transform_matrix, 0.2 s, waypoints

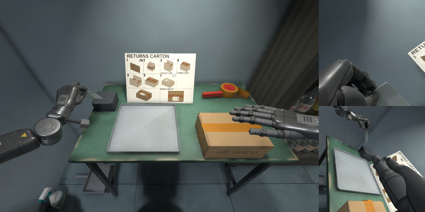R 344 -272 1012, 16 30 -94, 44 83 34, 29, tips 55 104 75, 27 143 97, 4 154 102, -18 145 98, -40 123 85. L 561 365 983, 83 4 -55, -55 -2 -83, 0, tips 15 -48 121, 21 -57 125, 4 -58 124, -12 -54 120, -27 -57 109. Base. Head 3 41. Camera 104 5 1364, 72 4 -69, 6 -100 0
right matrix: -0.883 0.439 0.164 0.344 0.469 0.830 0.302 -0.272 -0.004 0.344 -0.939 1.012; gripper: 0.029; thumb: 0.055 0.104 0.075; index: 0.027 0.143 0.097; middle: 0.004 0.154 0.102; ring: -0.018 0.145 0.098; little: -0.040 0.123 0.085
left matrix: 0.048 -0.553 0.832 0.561 -0.999 -0.024 0.042 0.365 -0.003 -0.833 -0.553 0.983; gripper: 0.000; thumb: 0.015 -0.048 0.121; index: 0.021 -0.057 0.125; middle: 0.004 -0.058 0.124; ring: -0.012 -0.054 0.120; little: -0.027 -0.057 0.109
base: 0.000 0.000 0.000
head: 0.059 0.709

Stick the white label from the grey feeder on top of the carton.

right matrix: -0.883 0.440 0.164 0.343 0.469 0.830 0.302 -0.272 -0.003 0.344 -0.939 1.012; thumb: 0.055 0.104 0.074; index: 0.027 0.142 0.098; middle: 0.004 0.153 0.103; ring: -0.018 0.144 0.098
left matrix: 0.047 -0.531 0.846 0.558 -0.999 -0.029 0.038 0.365 0.004 -0.847 -0.532 0.996; thumb: 0.018 -0.067 0.111; index: 0.020 -0.041 0.118; middle: 0.004 -0.051 0.121; ring: -0.012 -0.053 0.120; little: -0.027 -0.056 0.109
base: 0.000 0.000 0.001
